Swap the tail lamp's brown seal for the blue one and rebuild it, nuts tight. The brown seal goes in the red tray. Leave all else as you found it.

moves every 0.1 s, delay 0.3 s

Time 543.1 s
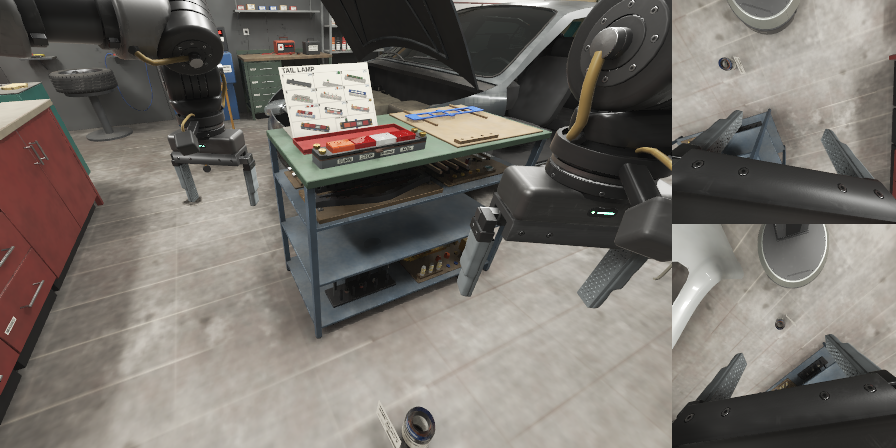C536 R549557299500600500401500512110e596470252 L447570367500600500401500513110e415495312

hold
R500498500 L500498500
R500495500e500495500 L500495500e500495500
R500489500e500489500 L500489500e500489500
R500483499e500482501 L500482500e499482500
R500477499e500478500 L500477499e500478500
R500472499e500475498 L500472499e501474499
R500471500e500475497 L500471500e502473499
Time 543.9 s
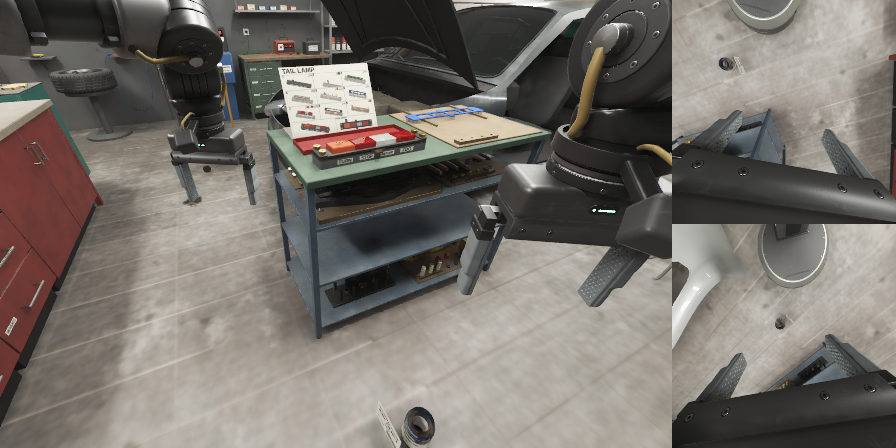C536 R549557299500600500401500512110e596469252 L447570367500600500401500513110e415494312

R500472500e500475498 L500471500e502474499
R500474500e500476499 L500474500e501475500
R500476500e500476500 L500477500e500476500
R500477500e500476500 L500477500e500477500
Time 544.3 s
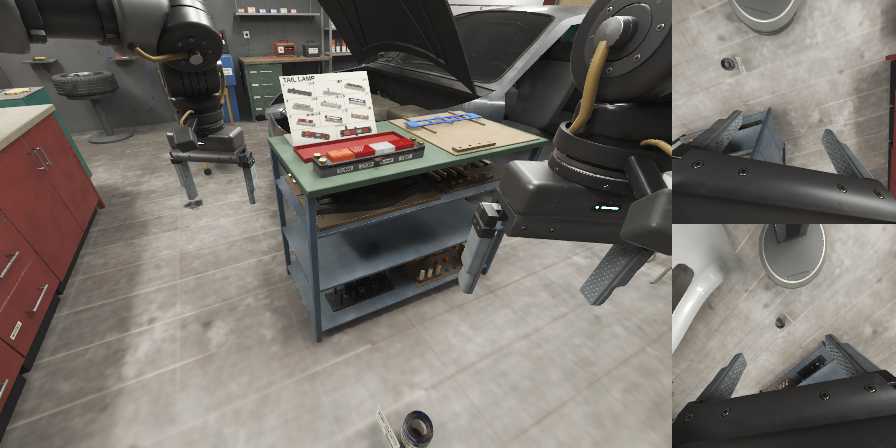C536 R549556299500600500401500512110e596470251 L447569367500600500401500513110e415494312

R500476500e500476500 L500476500e500476500
R500477500e500476501 L500476500e499476500
R500476500e500476501 L500476500e500476500
R500476500e500476500 L500476500e500476500
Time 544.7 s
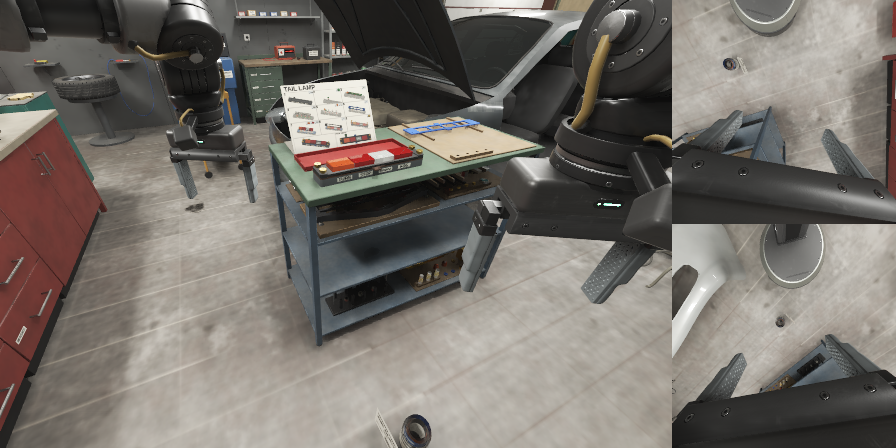C536 R549555299500600500401500512110e596470251 L447568367500600500401500513110e416494311

R500476500e500476500 L500476500e500476500
R500476500e500476500 L500476500e499476500
R500477500e500476501 L500477499e499477500
R500477500e500476500 L500477499e499477500
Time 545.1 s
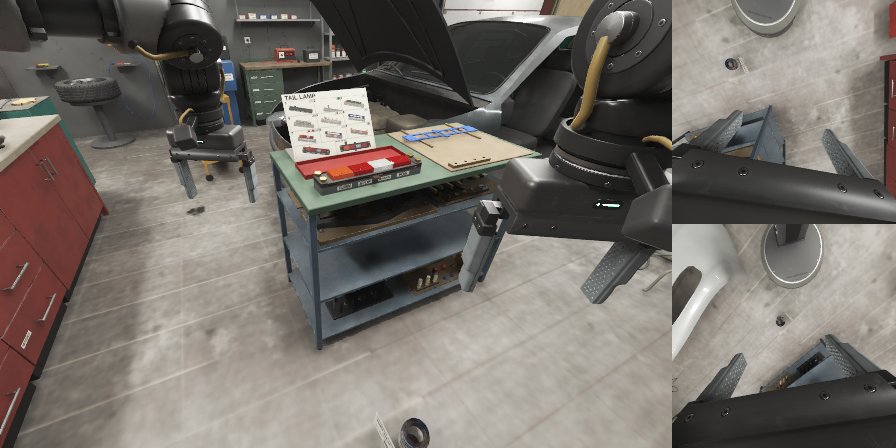C536 R549555299500600500401500512110e596470251 L447568367500600500401500513110e416494312

R500477500e500476500 L500477500e500477500
R500476500e500476500 L500476500e500476500
R500476500e500476500 L500476500e500476500
R500476500e500476500 L500476500e500476500
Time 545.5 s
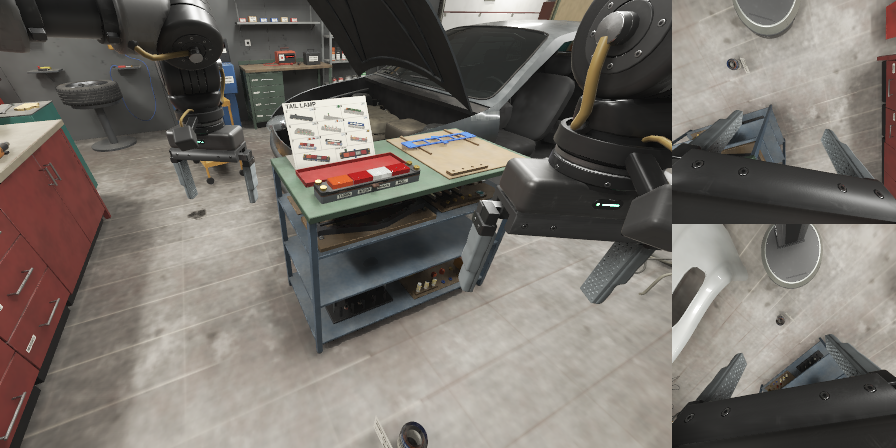C536 R549556299500600500401500512110e596470251 L447569367500600500401500513110e415494312

R500478499e500477501 L500477500e499477500
R500481499e501478503 L500481500e498479501
R500487500e501482503 L500487500e498483502
R500493500e500489502 L500493500e498491501
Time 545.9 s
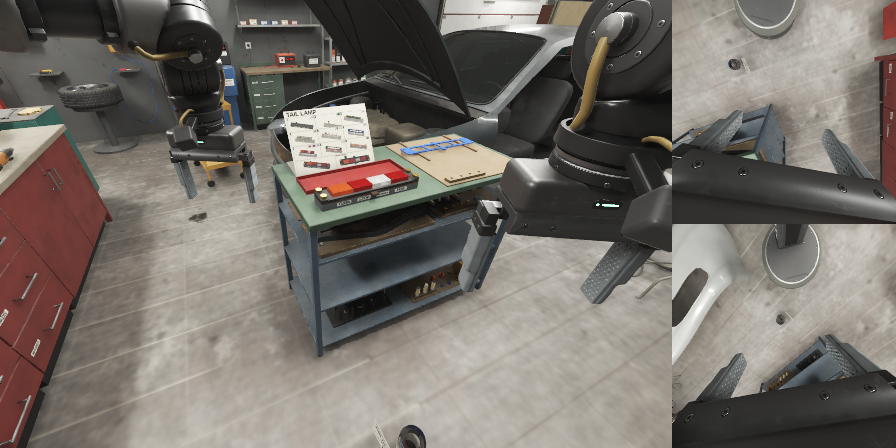C536 R549556299500600500401500512110e596470251 L447569367500600500401500513110e415494312

hold
R500499500
hold
hold
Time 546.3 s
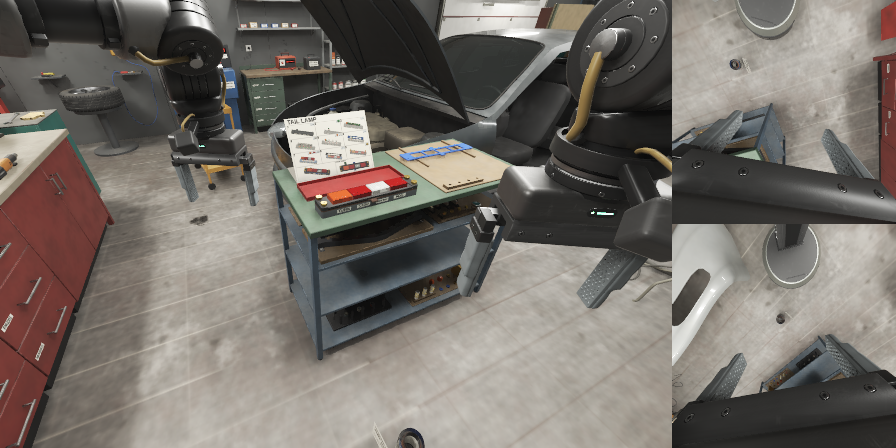C536 R549558299500600500401500512110e596470252 L447570367500600500401500513110e415495312

hold
B500500501
B502500508
B505500519
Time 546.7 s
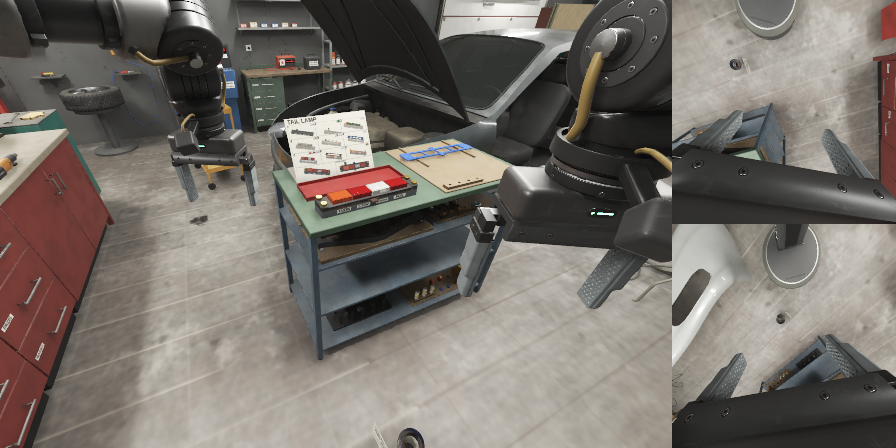C536 R549557299500600500401500512110e596470252 L447570367500600500401500513110e415495312

L499500500 B508500532
R498500502 B511500543
L497501501 B514501554
B516501562
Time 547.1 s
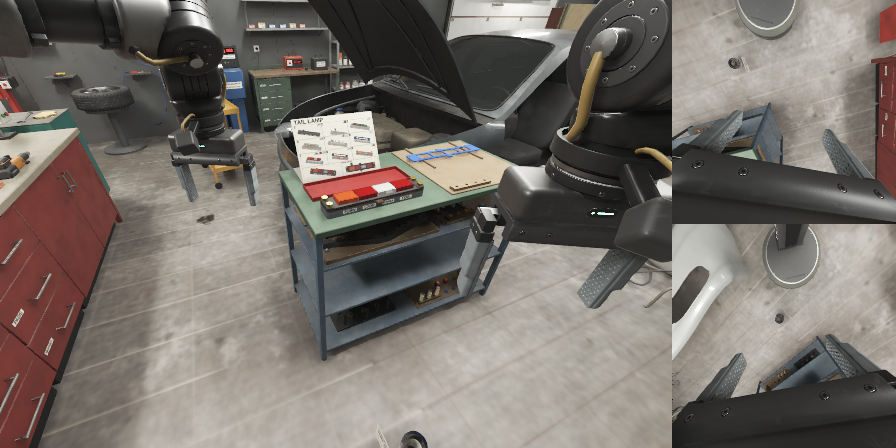C536 R549557299500600500401500512110e595470251 L447570367500600500401500513110e415495313

R498500501 L498500500 B518501570
B519501575
L499499499 B521502581
L498500500 B521502582
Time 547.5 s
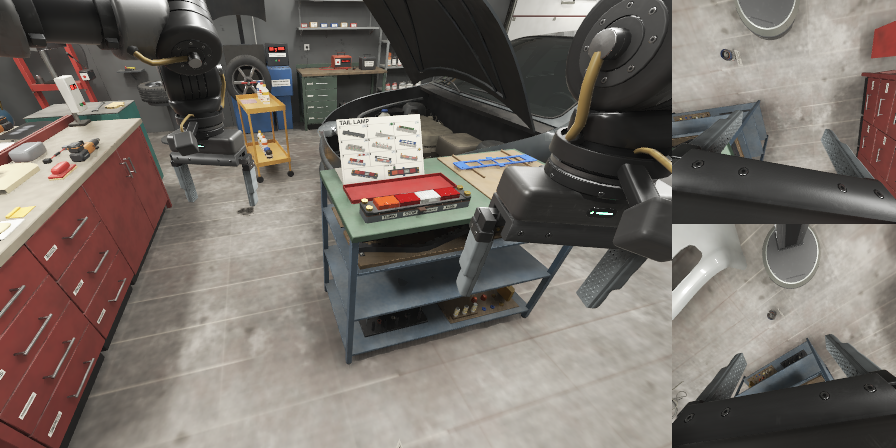C536 R548557299500600500401500512110e596470249 L447570366500600500401500512110e417495313

B521502582
R499499500 B520502580
B520502577
B519501572
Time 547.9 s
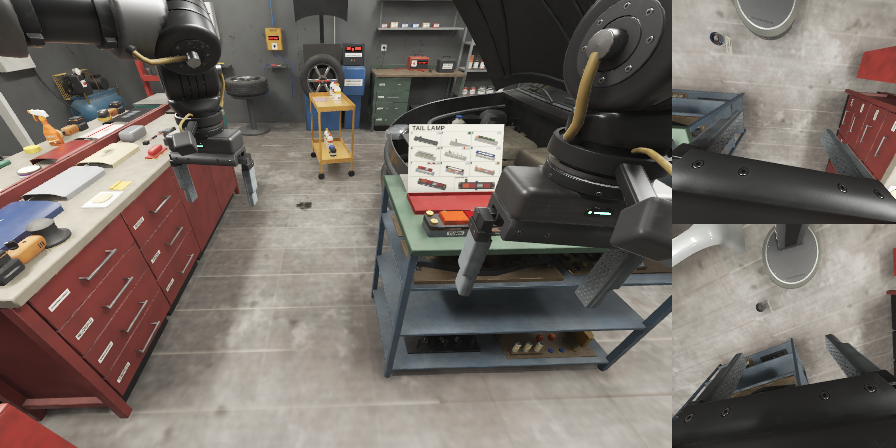C536 R548557299500600500401500512110e596470248 L446570366500600500401500513110e417495313

B517501563
B514501556
L502499499 B512501548
R501500498 B509501535
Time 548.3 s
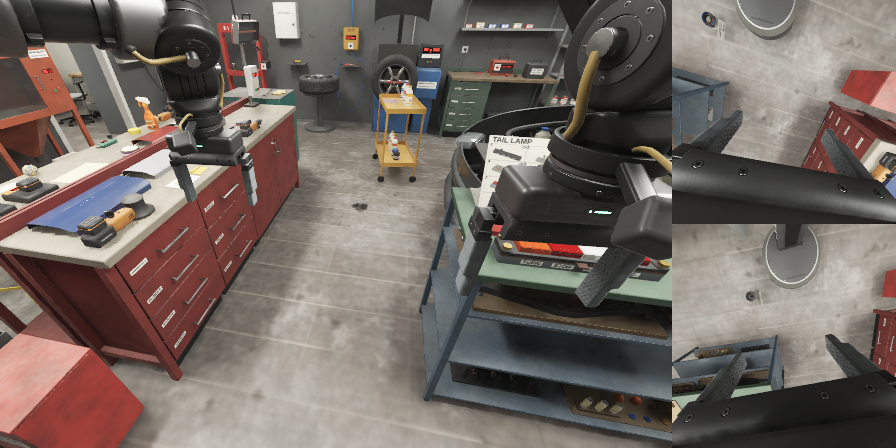C536 R548557299500600500401500512110e596470249 L446570366500600500401500513110e416495313

B506501524
L502499499 B503500511
L503499499 B503500503
B506500499
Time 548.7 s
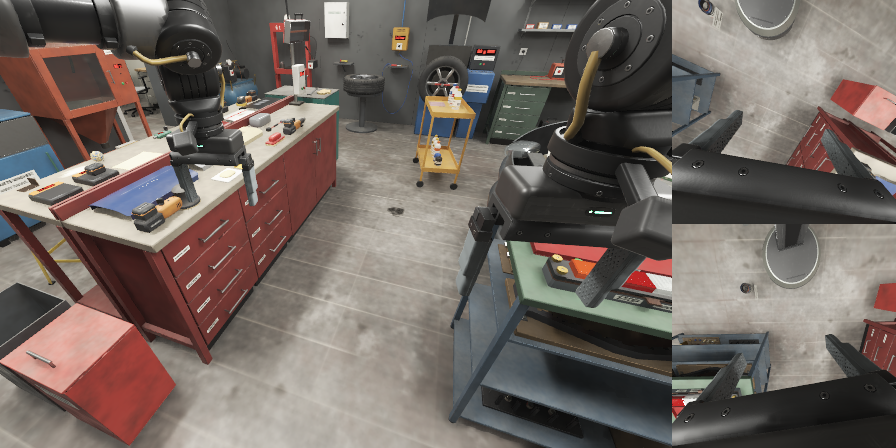C536 R548557299500600500401500512110e596470251 L447570366500600500401500513110e416495312

B511500498
R500500502 B517500498
B522500497
B527500496
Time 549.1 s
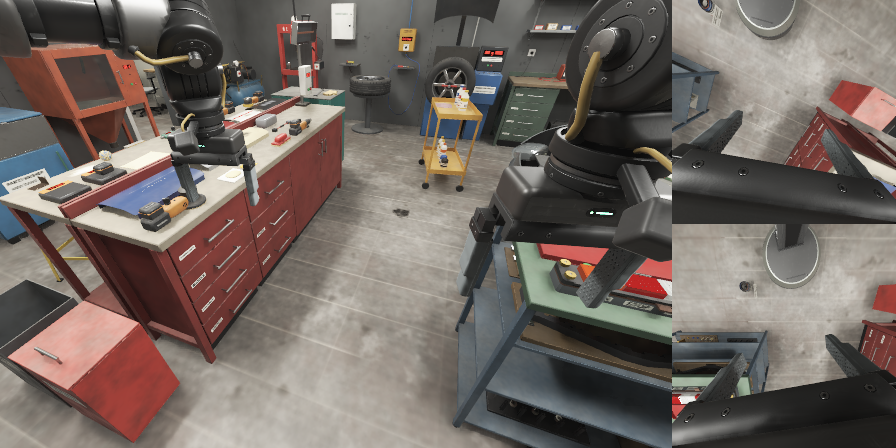C536 R548557299500600500401500512110e595470253 L447570367500600500401500513110e414495312

B533500495
B538500495
B542500494
B548500494
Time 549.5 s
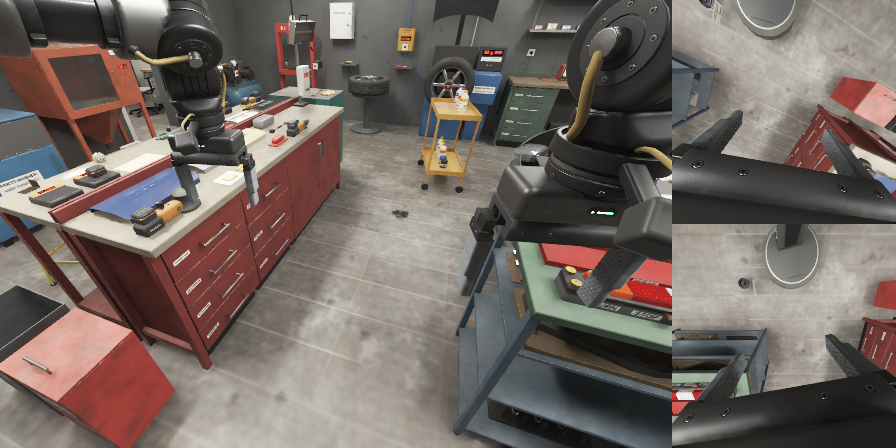C536 R549557299500600500401500512110e596470251 L447570367500600500401500513110e415495310

B552500494
B555500494
B560500493
B564500493
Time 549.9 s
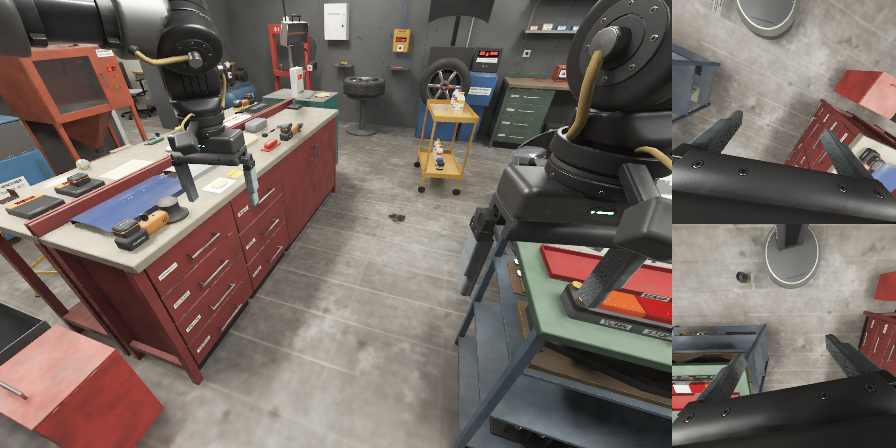C536 R549557299500600500401500512110e595470250 L447570367500600500401500513110e414495310

B566500493
B570499492
B571499492
B574499493
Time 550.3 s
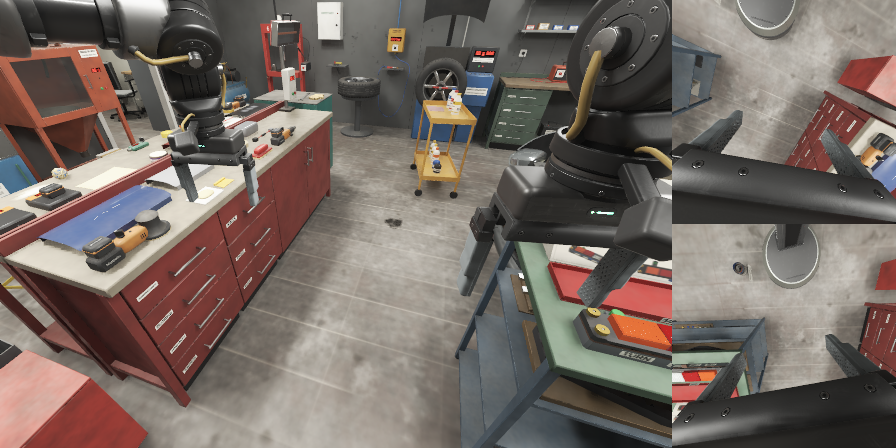C536 R549557299500600500401500512110e595470249 L447570367500600500401500513110e414495309

B575500494
B577500493
B579499492
B580499491
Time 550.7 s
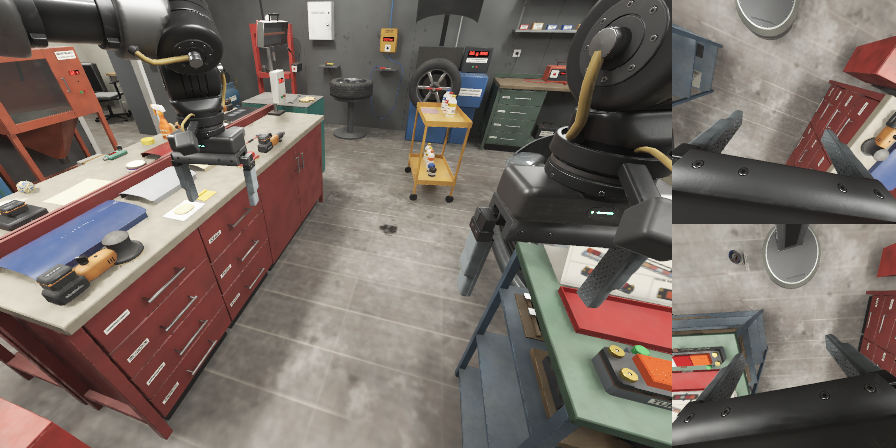C536 R549557299500600500401500512110e595470249 L447570367500600500401500513110e414495308

B580499492
B579500494
B580499493
B578499492
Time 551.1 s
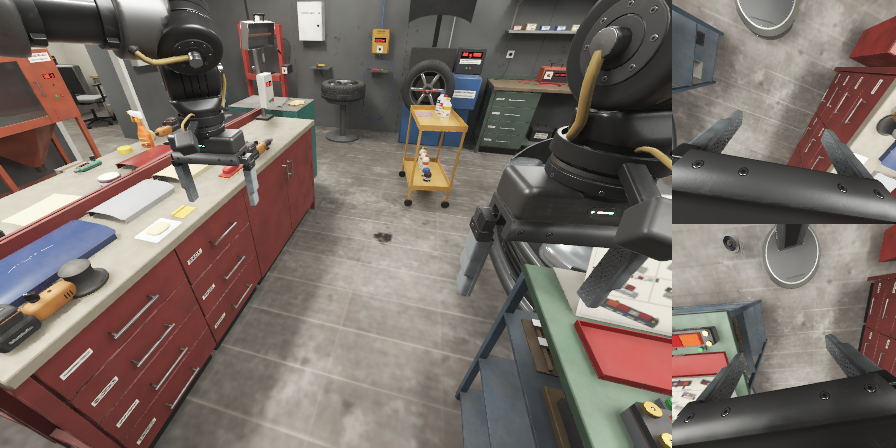C536 R549557299500600500401500512110e595470248 L447570367500600500401500513110e414495308

B578499492
B576500494
B574500493
B572499492
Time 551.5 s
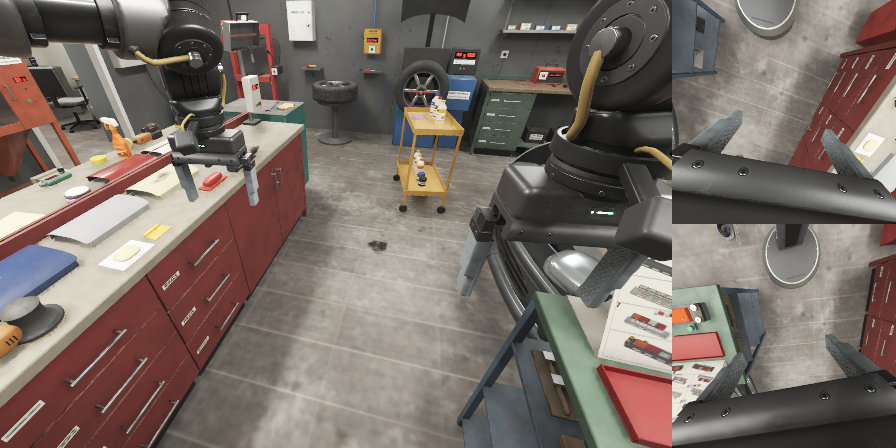C536 R549557299500600500401500512110e595470248 L447570367500600500401500513110e414495308

R500500499 B569499492
B565500495
B562500496
B559500494
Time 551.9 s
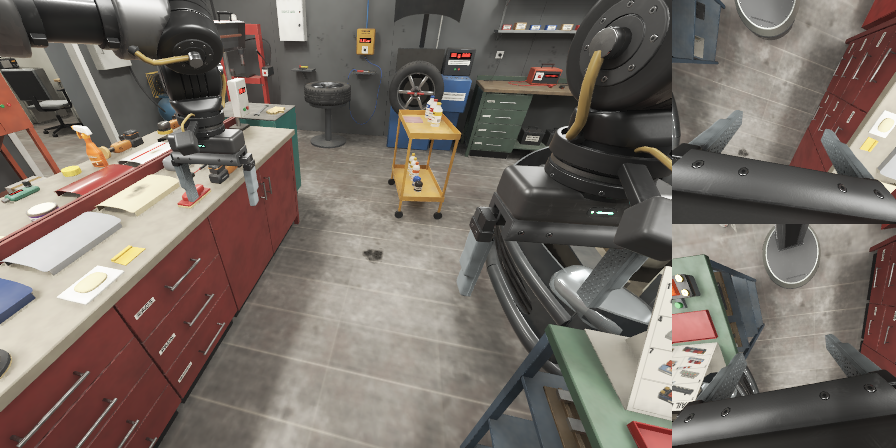C536 R549557299500600500401500512110e595470249 L447570367500600500401500513110e414495308

B555500493
B551500495
B547500495
B542500495
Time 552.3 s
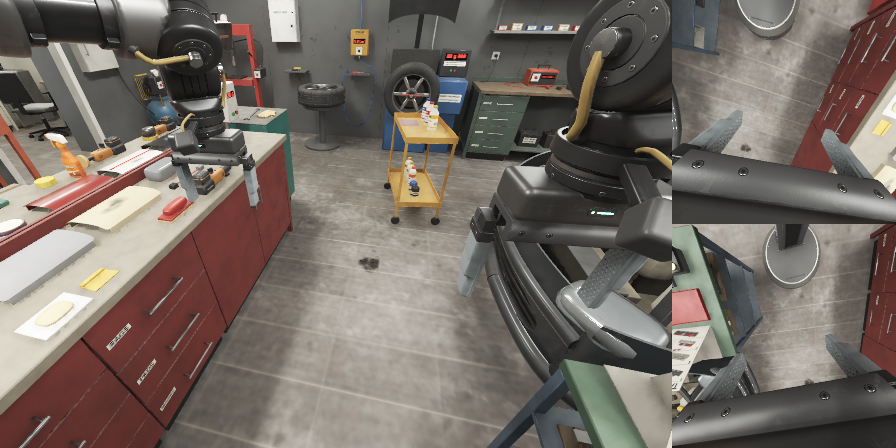C536 R549557299500600500401500512110e595470249 L447570367500600500401500513110e414495309

B537500496
B532500496
B527500497
B522500498
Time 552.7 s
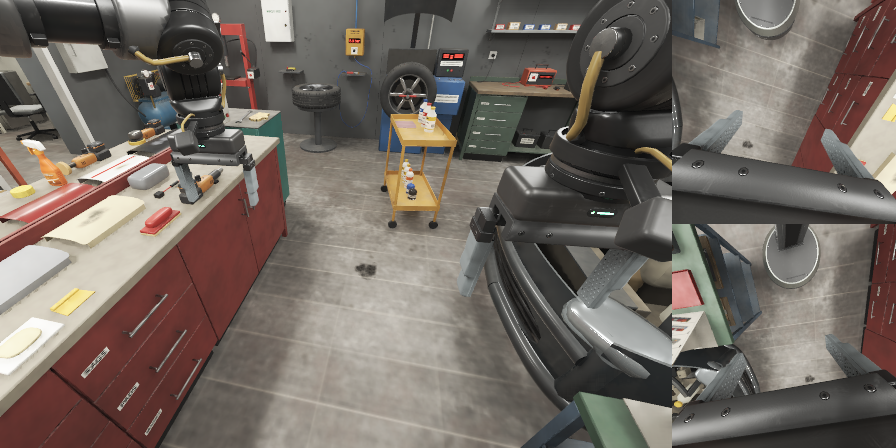C536 R549557299500600500401500512110e595470250 L447570366500600500401500513110e414495309

B516500499
B511500499
hold
hold
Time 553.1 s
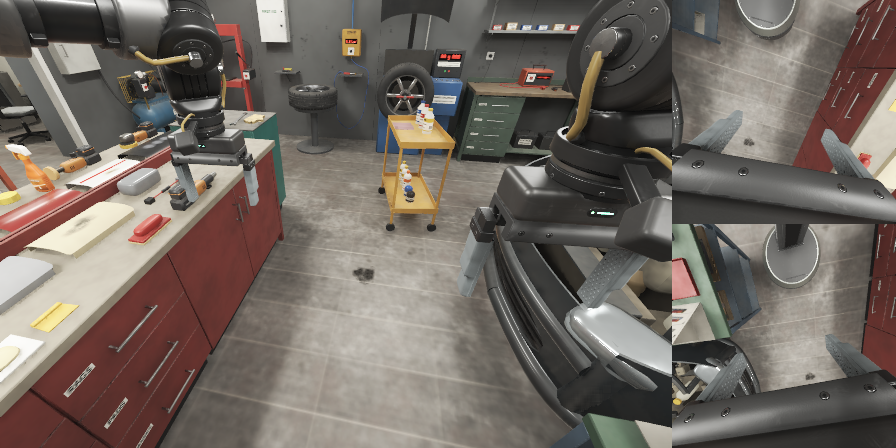C536 R549557299500600500401500512110e595470251 L447570367500600500401500513110e415495311

hold
hold
hold
hold
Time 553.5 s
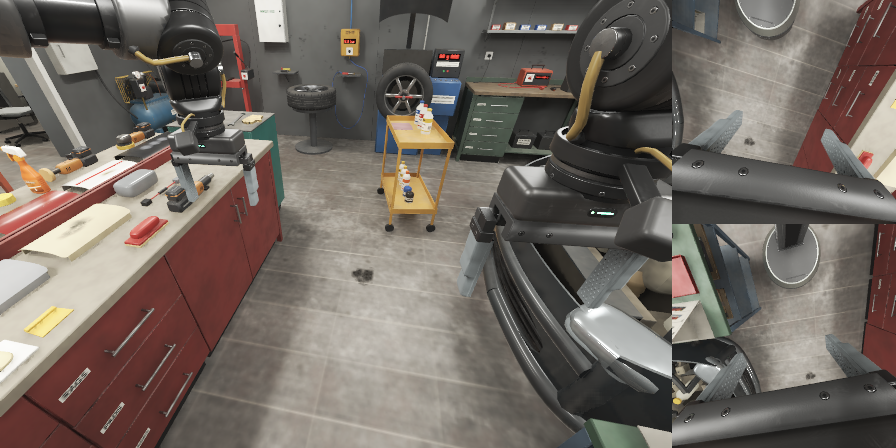C536 R549557299500600500401500512110e596470252 L447570367500600500401500513110e415495312

hold
hold
hold
hold
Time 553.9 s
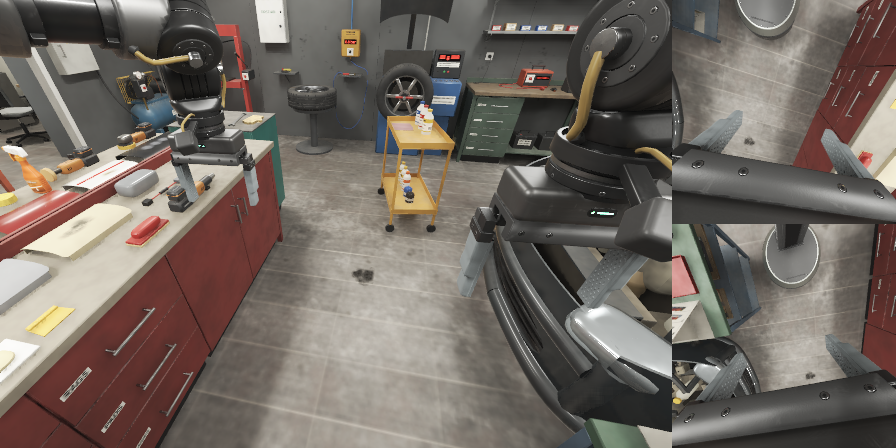C536 R549557299500600500401500512110e596470252 L447570367500600500401500513110e415495312

B503500499
B509500498
B518500495
B528500493
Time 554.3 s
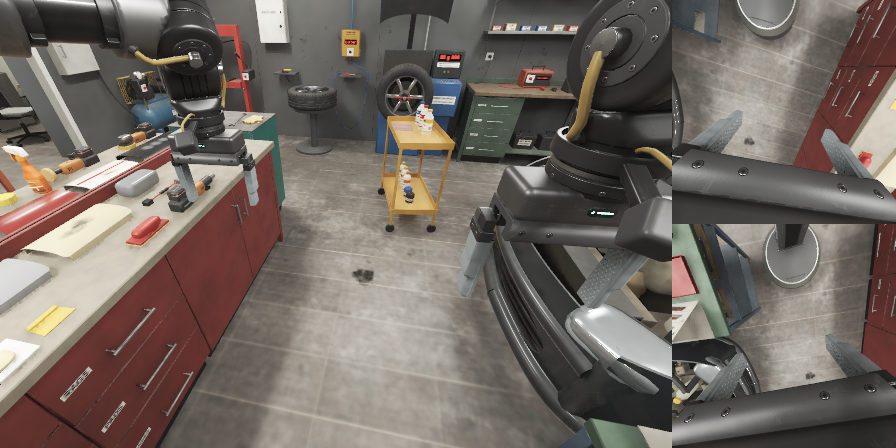C536 R549557299500600500401500512110e596470252 L447570367500600500401500513110e415495312

B537500490
B544499489
B551499486
B558499486
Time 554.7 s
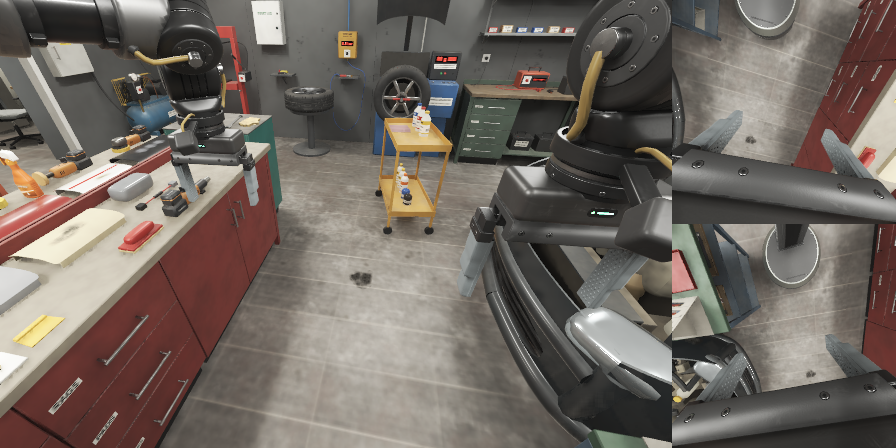C536 R549557299500600501401500512110e596470252 L447570367500600500401500513110e415495311

B564499486
B568499484
B571499483
B574499483
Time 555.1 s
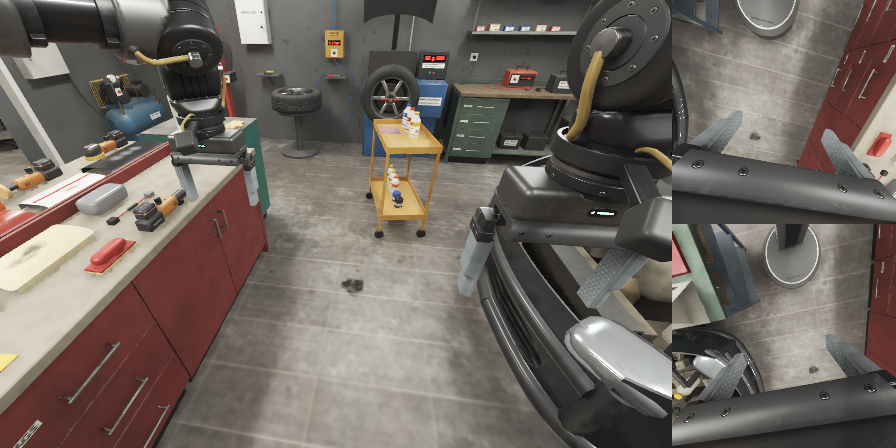C536 R549557299500600500401500512110e595470250 L447570367500600500401500513110e414495309

B576499482
B575499482
B574499482
B572499483
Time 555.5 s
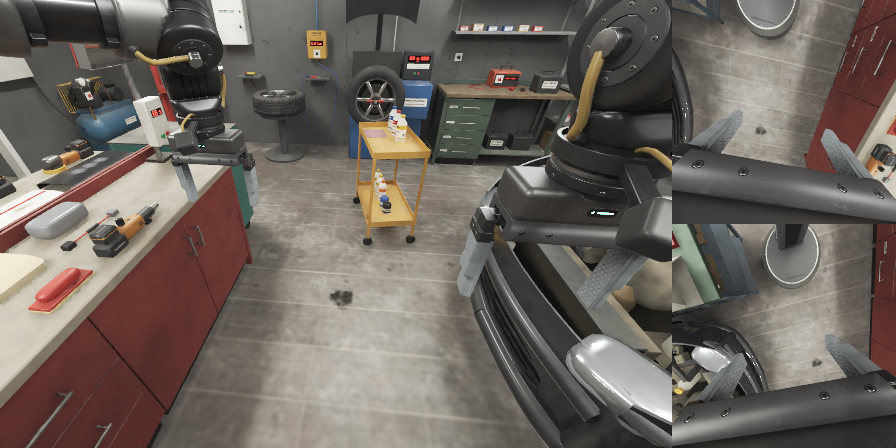C536 R549557299500600500401500512110e595470249 L447570367500600500401500513110e414495308

B568499484
B564499485
B557499487
B552499488
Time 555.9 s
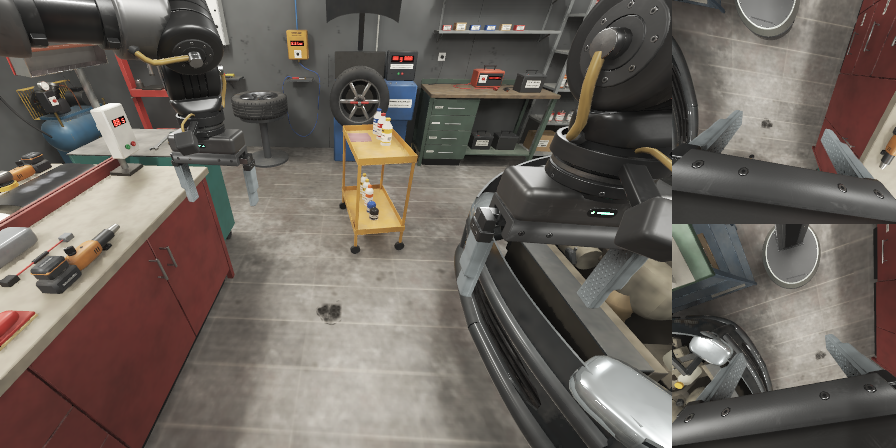C536 R549557299500600500401500512110e595470249 L447570367500600500401500513110e414495308

B545499490
B537500492
B528500495
B519500496
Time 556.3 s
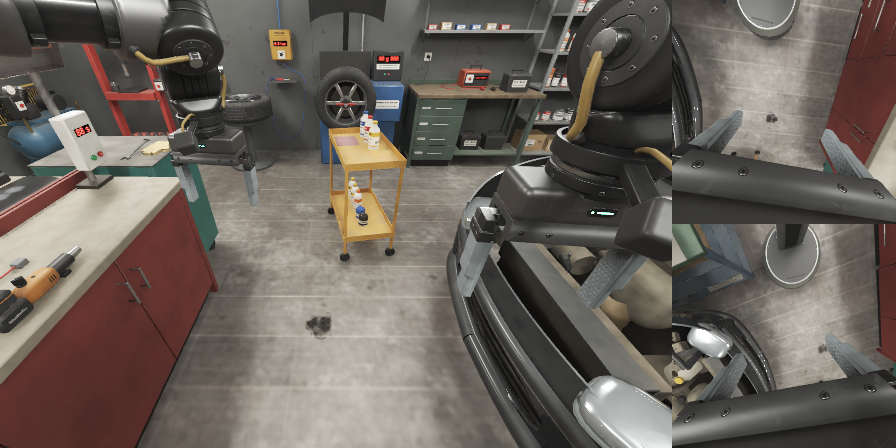C536 R549557299500600500401500512110e595470249 L447570366500600500401500513110e414495309

B510500497
B506500495
B510500487
B520499474
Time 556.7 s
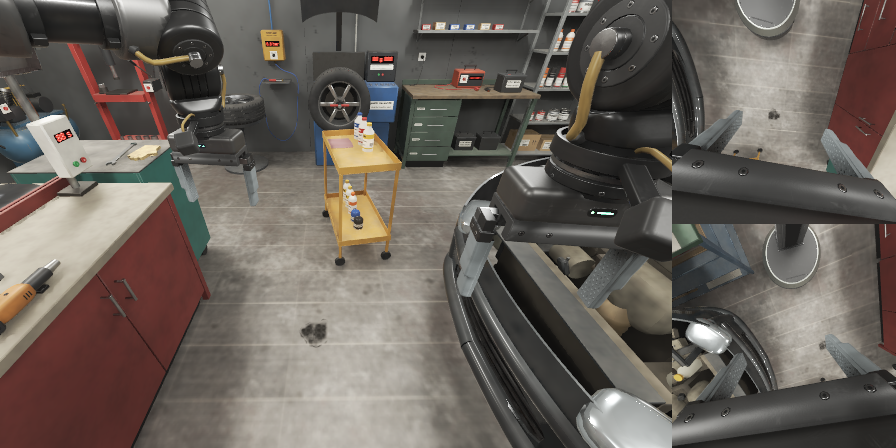C536 R549557299500600500401500512110e595470251 L447570366500600499401500513110e415495310

R502501503 B532499461
L504503508 B542498450
R504503508 L505504508 B549497440
L504502504 B557496430
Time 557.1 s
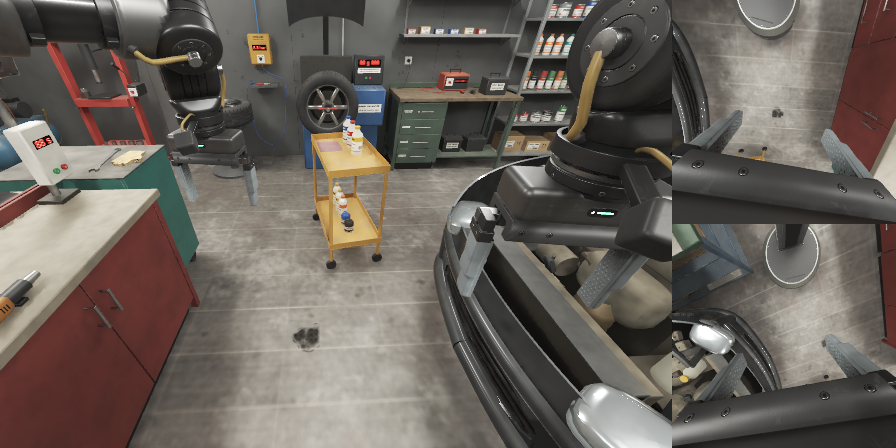C535 R549557300500600501401500512110e596470255 L447569367500600501401500513110e414495312

B561496426
B564495422
R502500499 B565495420
B566495421
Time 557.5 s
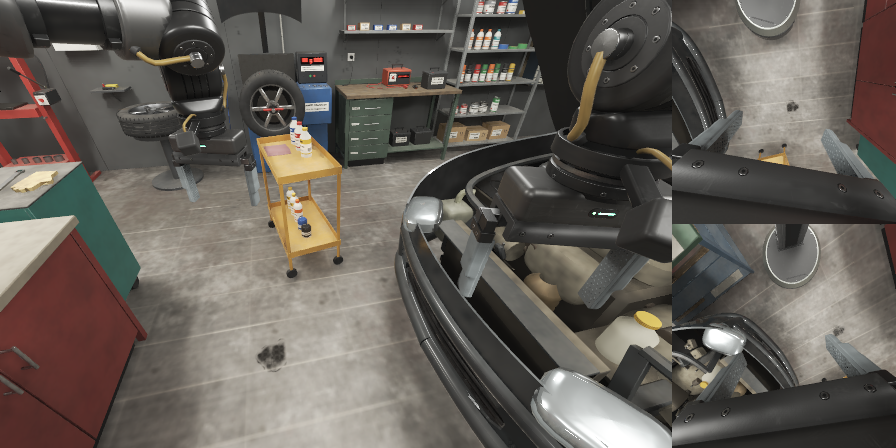C536 R549557299500600500401500512110e595470251 L448570367500600500401500513110e413495306

B563495425
B558496428
B551497438
B544497448
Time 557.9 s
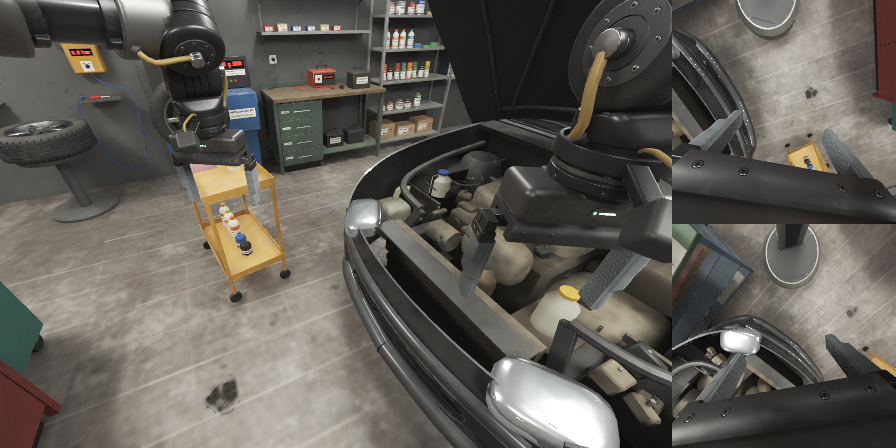C536 R549557299500600500401500512110e595470251 L448570367500600500401500513110e412495306

L499497495 B534498458
B524499471
L497498497 B513499485
R496499497 L495499496 B506499492
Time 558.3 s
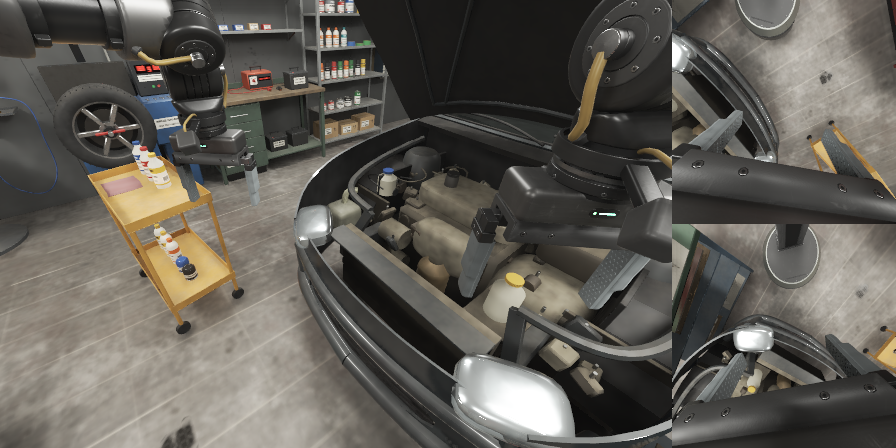C536 R549558299500600500401500512110e595470251 L447570367500600499401500513110e413495308

L496499496 B503499491
B505499483
R501499500 B508499474
R504501503 B512499467
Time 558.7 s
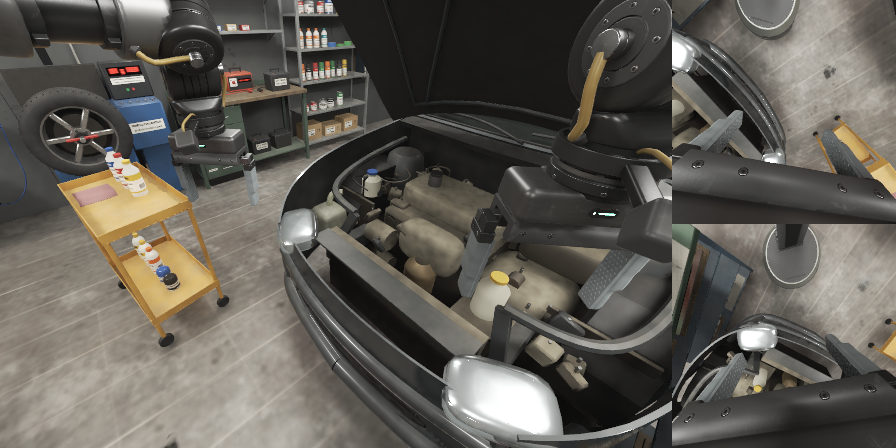C536 R549558299500600500401500512110e596470251 L447570366500600500401500512110e415495311

L505501504 B516499460
R502501502 B519498453
B521498446
B522498442
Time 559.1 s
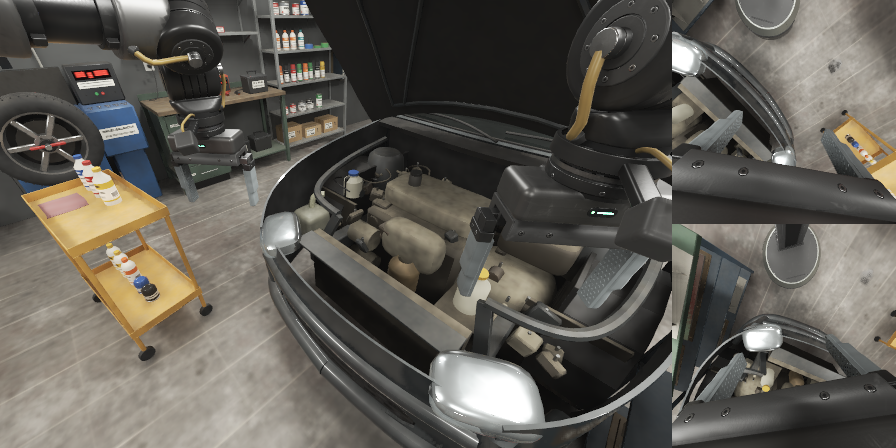C536 R549557299500600500401500512110e595470253 L447570367500600500401500513110e413495310

R501500498 B525498436
R502500499 B527498430
L502500501 B530497425
B531497422
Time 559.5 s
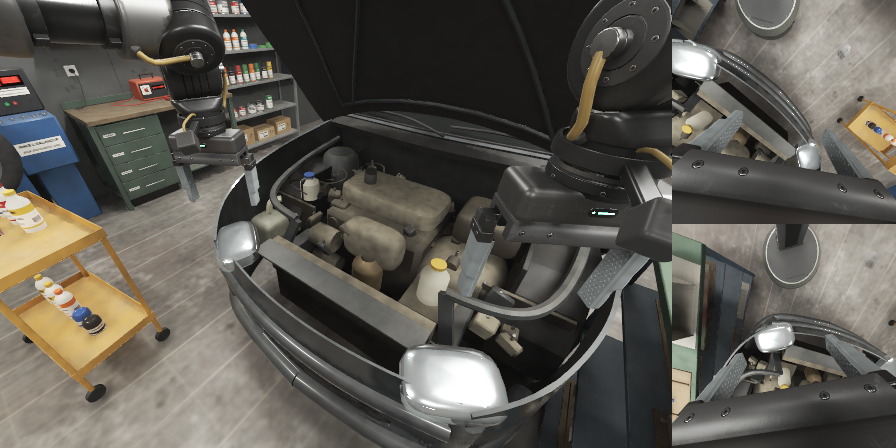C536 R549557299500600500401500512110e595470253 L447570367500600500401500513110e413495309

B532497419
B532497417
L502499499 B532497417
B533497415
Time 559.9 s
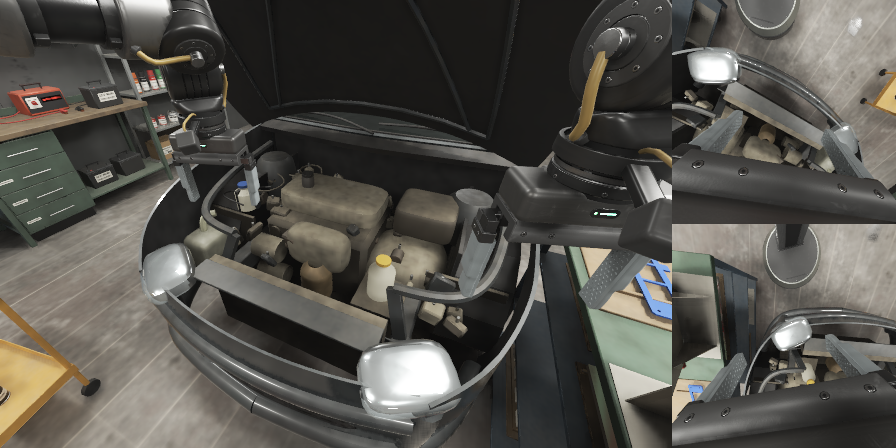C536 R549557299500600500401500512110e595470253 L448570367500600500401500513110e412495308

B533497415
B532497417
B531497420
B530497422
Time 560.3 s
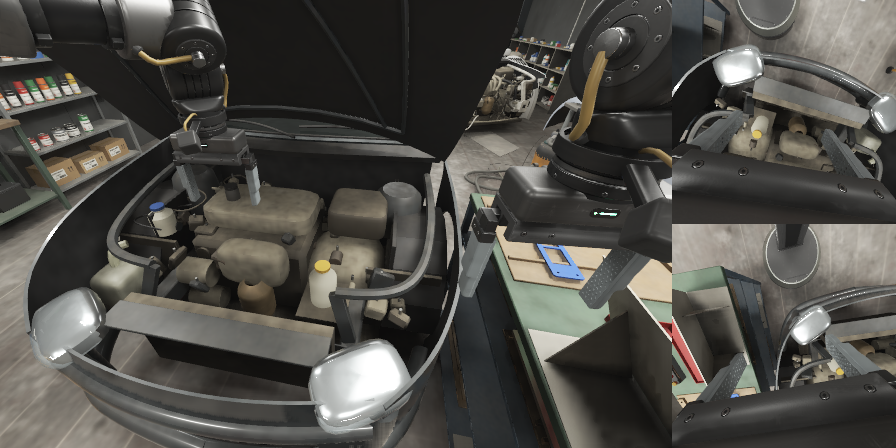C536 R549557299500600500401500512110e595470253 L448570367500600500401500513110e413495308

L500499498 B528497428
B527498432
L499499498 B525498437
B523498442
